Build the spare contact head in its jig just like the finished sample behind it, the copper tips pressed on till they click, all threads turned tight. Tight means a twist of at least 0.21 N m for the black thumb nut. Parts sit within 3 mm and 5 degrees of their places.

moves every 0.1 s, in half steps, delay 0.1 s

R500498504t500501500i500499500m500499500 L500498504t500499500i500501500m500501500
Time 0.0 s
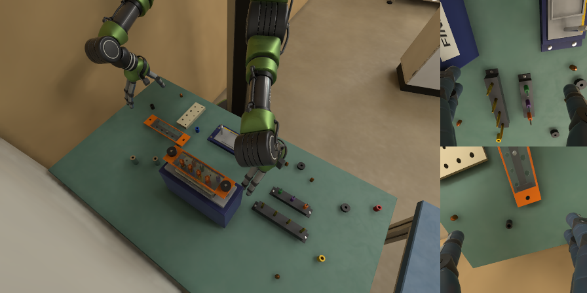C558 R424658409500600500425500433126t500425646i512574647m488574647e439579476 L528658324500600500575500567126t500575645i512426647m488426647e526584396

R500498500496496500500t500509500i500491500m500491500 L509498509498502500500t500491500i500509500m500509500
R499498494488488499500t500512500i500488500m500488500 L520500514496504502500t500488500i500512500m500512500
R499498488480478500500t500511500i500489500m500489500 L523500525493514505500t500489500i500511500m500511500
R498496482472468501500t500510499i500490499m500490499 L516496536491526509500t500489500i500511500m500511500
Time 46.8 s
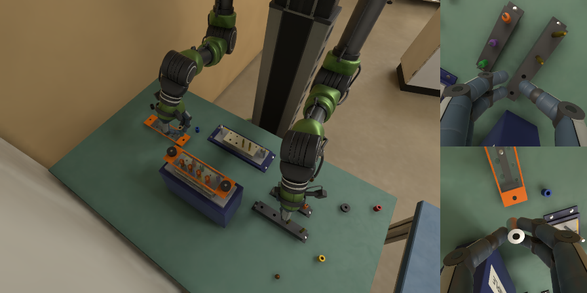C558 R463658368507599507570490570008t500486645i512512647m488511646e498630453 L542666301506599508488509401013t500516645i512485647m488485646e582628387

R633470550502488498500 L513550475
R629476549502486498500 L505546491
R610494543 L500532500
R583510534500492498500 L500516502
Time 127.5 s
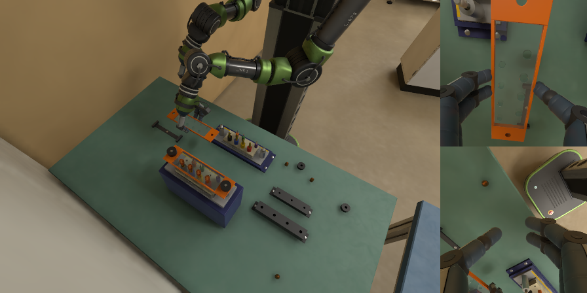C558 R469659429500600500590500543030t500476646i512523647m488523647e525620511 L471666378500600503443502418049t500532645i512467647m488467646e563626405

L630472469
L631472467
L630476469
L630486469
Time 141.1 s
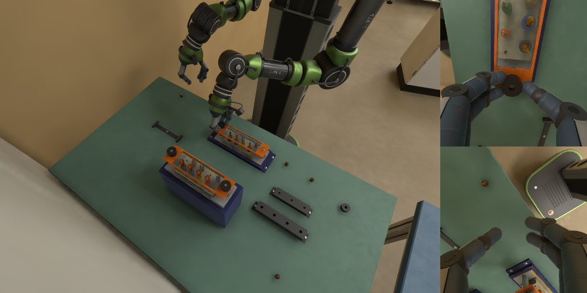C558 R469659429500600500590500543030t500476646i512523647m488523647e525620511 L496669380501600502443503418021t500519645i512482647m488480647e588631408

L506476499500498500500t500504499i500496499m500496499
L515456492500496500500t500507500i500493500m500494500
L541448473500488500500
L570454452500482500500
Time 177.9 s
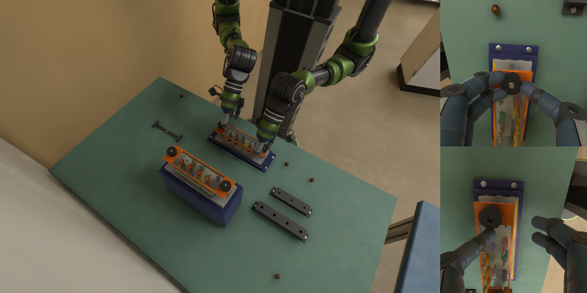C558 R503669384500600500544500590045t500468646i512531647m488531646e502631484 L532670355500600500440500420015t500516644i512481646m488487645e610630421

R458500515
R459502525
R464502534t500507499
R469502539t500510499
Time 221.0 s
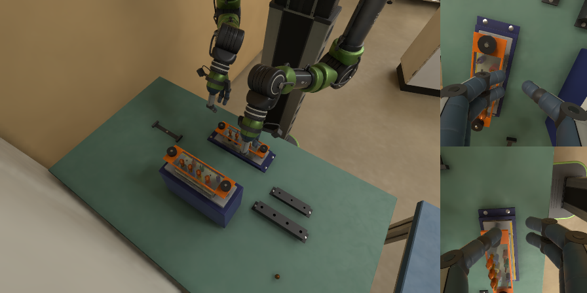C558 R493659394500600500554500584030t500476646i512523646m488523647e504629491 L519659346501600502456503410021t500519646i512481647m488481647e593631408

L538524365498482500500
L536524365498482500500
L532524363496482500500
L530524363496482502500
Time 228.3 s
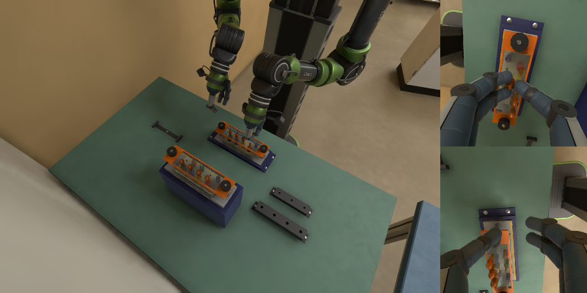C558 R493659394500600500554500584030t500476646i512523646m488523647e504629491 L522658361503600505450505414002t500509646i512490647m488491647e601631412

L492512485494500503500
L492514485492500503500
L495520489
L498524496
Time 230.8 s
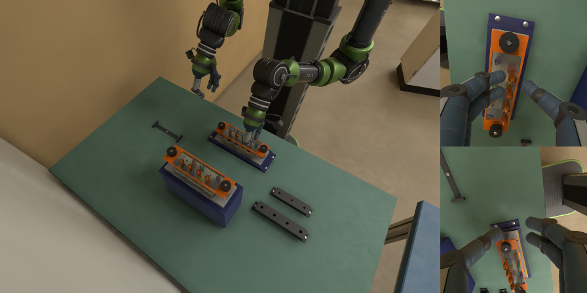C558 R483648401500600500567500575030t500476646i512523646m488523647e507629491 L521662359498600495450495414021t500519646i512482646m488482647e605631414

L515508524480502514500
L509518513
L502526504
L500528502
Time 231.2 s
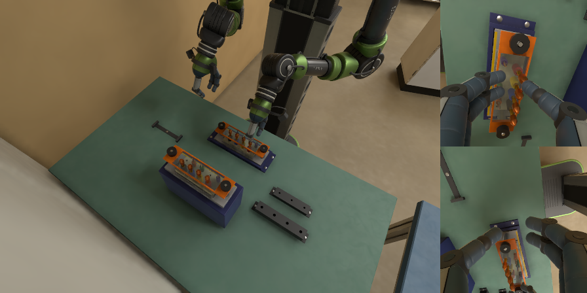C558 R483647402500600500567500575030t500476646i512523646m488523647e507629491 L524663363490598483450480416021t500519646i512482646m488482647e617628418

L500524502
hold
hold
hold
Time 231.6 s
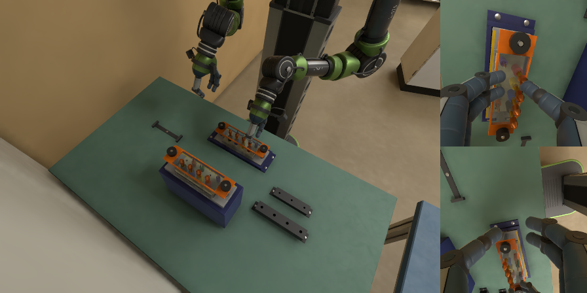C558 R483647402500600500567500575030t500476646i512523646m488523647e507629491 L523664363489598482450478416021t500519645i512482646m488482647e618628418

hold
hold
hold
R498500496
hold
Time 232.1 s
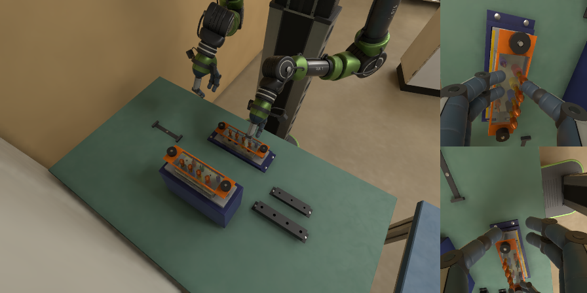C558 R483647402500600500567500575030t500476646i512523646m488523647e507629491 L523664363488598481451478416021t500519645i512482646m488482647e618628418

R498500496
hold
hold
hold
L504498502
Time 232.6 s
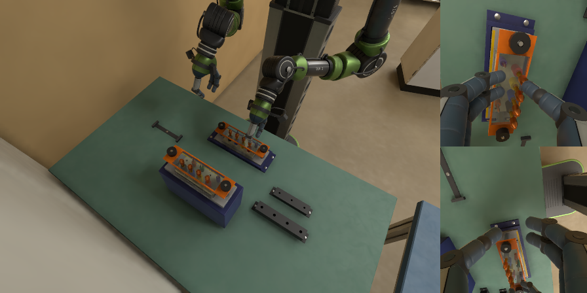C558 R483648401500600500567500575030t500476646i512523646m488523647e507629490 L523664363488598481450478416021t500519645i512482646m488482647e618628418

L502482502
L489480509t500500501
L476482515
L467490522
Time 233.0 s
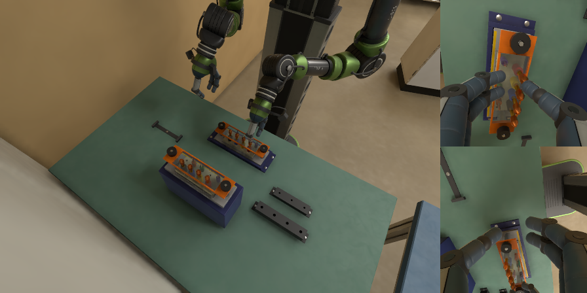C558 R483648401500600500567500575030t500476646i512523646m488523647e506629490 L523663363490598483450480416021t500519646i512482646m488482647e617629417

L469498523
L478508518t500500499
L491518511
L498526504
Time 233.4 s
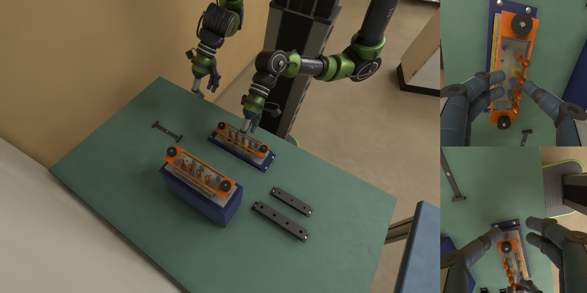C558 R483648401500600500567500575030t500476646i512523646m488523647e506629490 L518662367490598483450480416021t500519646i512482646m488482647e614629415

L502528500
L502522502
L504520502
Lt500501502
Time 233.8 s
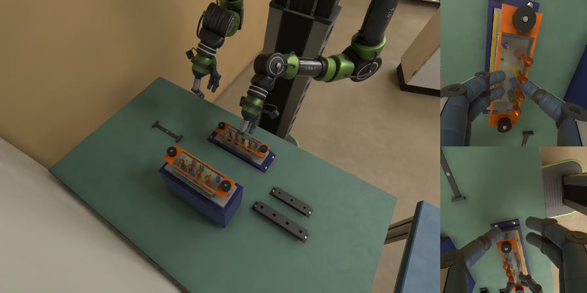C558 R483647401500600500567500575030t500476646i512523646m488523647e507629490 L518664367489598482450479416020t500519644i512482646m488482647e614629415

hold
hold
L504498500
L502482502
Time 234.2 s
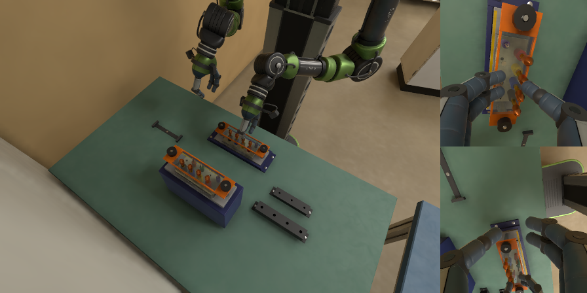C558 R483648401500600500567500575030t500476646i512523646m488523647e507629490 L517664367488598482450478416020t500519645i512482646m488482647e614629415

L491478509t500500502
L476482515t500500501
L469490523t500499500
L469498523t500500499
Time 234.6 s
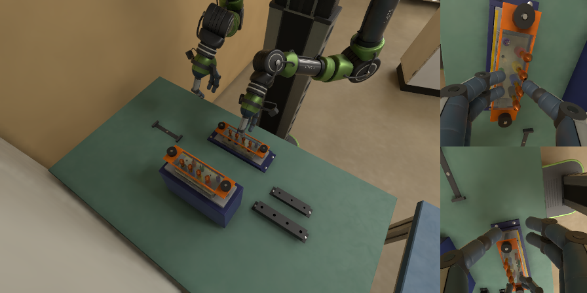C558 R483648401500600501567500575030t500476646i512523646m488523647e506629490 L516662368490598483450480416021t500520647i512482646m488482647e612630414

L480508518
L491518509t500500499
L498526504
L502528502
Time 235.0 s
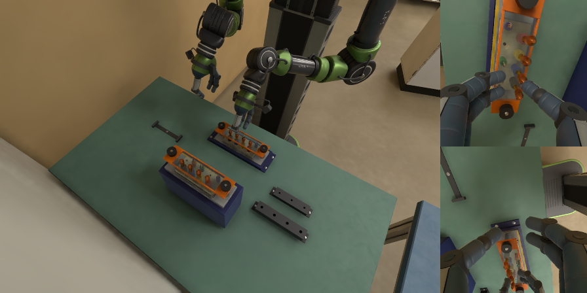C558 R483648401500600500567500575030t500476646i512523646m488523647e506629490 L512663371490598483450480416021t500519646i512482646m488482647e609630412

L502522502
L504520502
hold
Lt500501502
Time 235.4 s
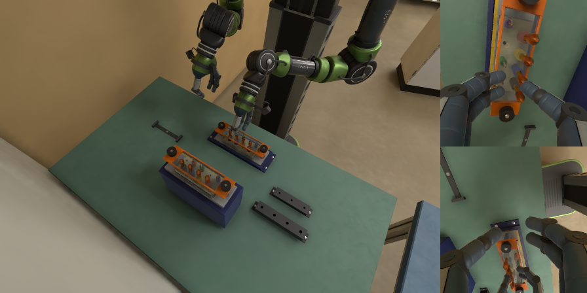C558 R483647401500600500567500575030t500476646i512523646m488523647e507629490 L512664371489598482450479416020t500519644i512482646m488482647e610630412

hold
hold
L504498500
L502480502
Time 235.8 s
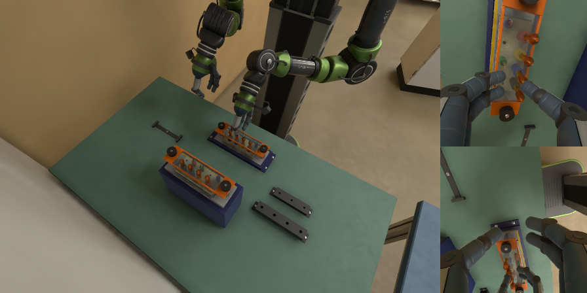C558 R483648401500600500567500575030t500476646i512523646m488523647e507629490 L512664371488598482450478416020t500519645i512482646m488482647e610630412

L489478507t500501502
L476482515
L469490523t500500499
L471498523t500499499
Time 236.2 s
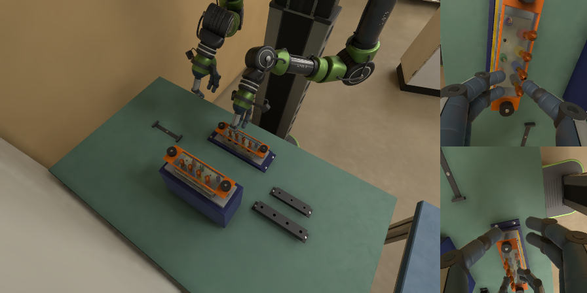C558 R483648401500600501567500575030t500476646i512523646m488523647e506629490 L510662372490598483450480416021t500520647i512482646m488482647e608631412

L480508518
L491518509
L498526504
L500528502
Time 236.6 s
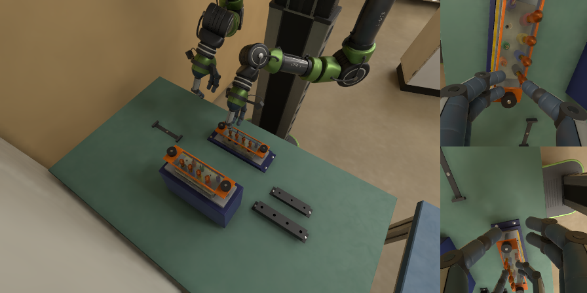C558 R483648401500600500567500575030t500476646i512523646m488523647e506629490 L506663375490598483450480416021t500519646i512482646m488482647e604631411

L502524502
hold
Lt500501501
Lt500501501
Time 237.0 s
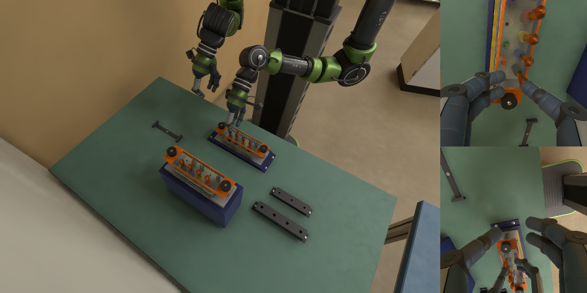C558 R483647401500600500567500575030t500476646i512523646m488523647e507629490 L506664375489598482450479416020t500518645i512482646m488482647e605631410

hold
Lt500502501
L504510500t500512502i500491500m500491500
L504498500t500515502m500490500
L506478499t500515502i500492500
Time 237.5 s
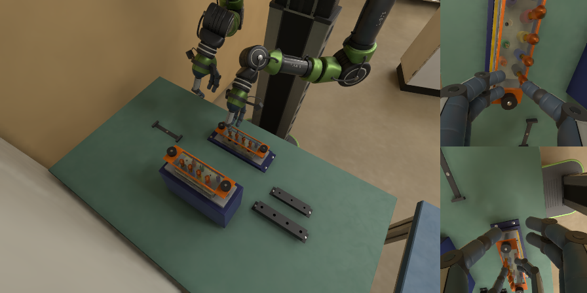C558 R483648401500600500567500575030t500476646i512523646m488523647e507629490 L506664375489598482450478416023t500520644i512480646m488480647e605631410

L509454493504498496500t500513501
L532434488506498497500t500502500
L563426481509498495500t500496499
L596432473513500491500
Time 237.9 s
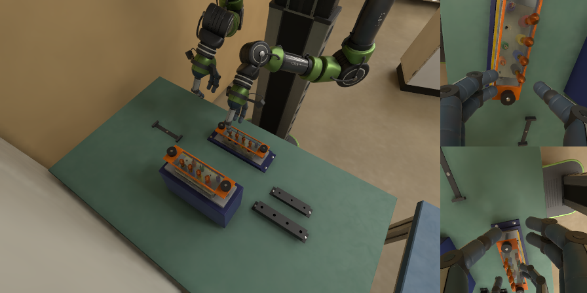C558 R483648401500600501567500575030t500476646i512523646m488523647e506629490 L508659374490598484451481415046t500535646i512472647m488472647e604631411

L617442465515500490500
L627456460515498490500t500498500
L630468459515498490500
L615484465515498492500
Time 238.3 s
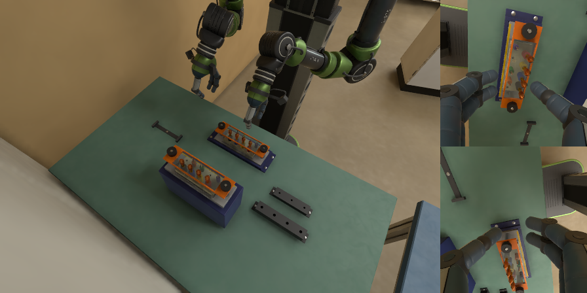C558 R483648401500600500567500575030t500476646i512523646m488523647e507629490 L525649369495600492450491414041t500530645i512472647m488472647e611630415

L592504474511500493500
L560514483507500495500
L533512492
hold
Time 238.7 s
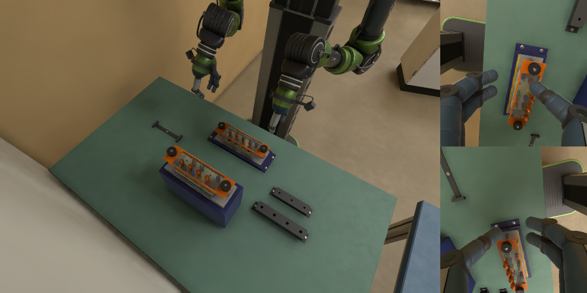C558 R483648401500600500567500575030t500476646i512523646m488523647e507629490 L541648364499600499450499413040t500529646i512472647m488472647e616628423

hold
hold
hold
hold
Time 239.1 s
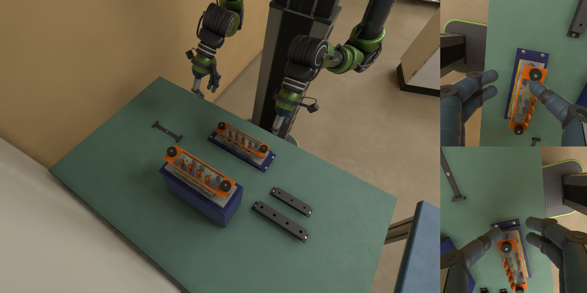C558 R483648401500600500567500575030t500476646i512523646m488523647e507629490 L543649363500600500451500413040t500529646i512472647m488472647e616628424

hold
hold
hold
hold
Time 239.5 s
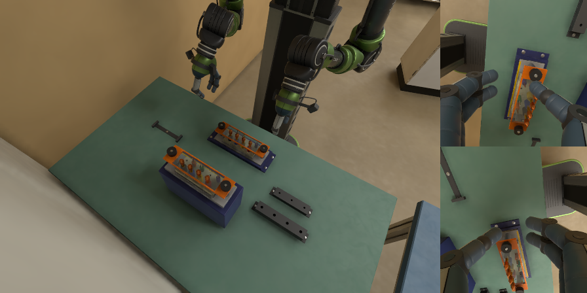C558 R483648401500600500567500575030t500476646i512523646m488523647e507629490 L543649363500600500451500413040t500529646i512472647m488472647e616628424

hold
hold
hold
hold
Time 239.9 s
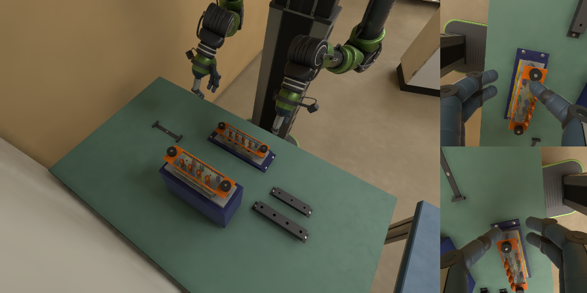C558 R483648401500600500567500575030t500476646i512523646m488523647e507629490 L543649363500600500451500413040t500529646i512472647m488472647e616628424

done
